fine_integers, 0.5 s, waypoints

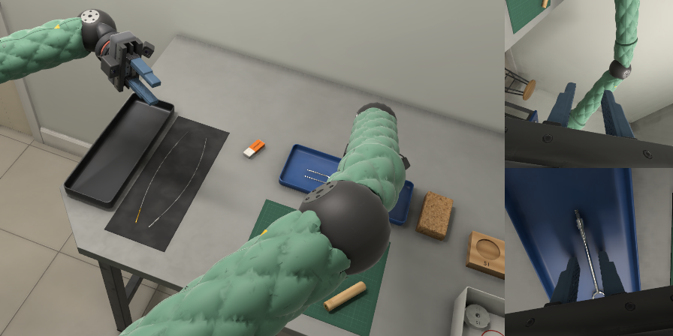R 867 -734 24, -1 -4 -100, -98 20 0, 26. L 793 -274 288, -64 -76 -5, 9 -14 99, 36. Camera 55 -527 1018, 63 3 -78, 16 -98 9
86651,-73410,2351,19678,-24084,348,2644,79326,-27432,28843,16061,-4452,-6578,3565

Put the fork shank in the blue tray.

78849,-75457,16533,19681,-24084,359,2644,79313,-27401,28865,16056,-4472,-6595,3565
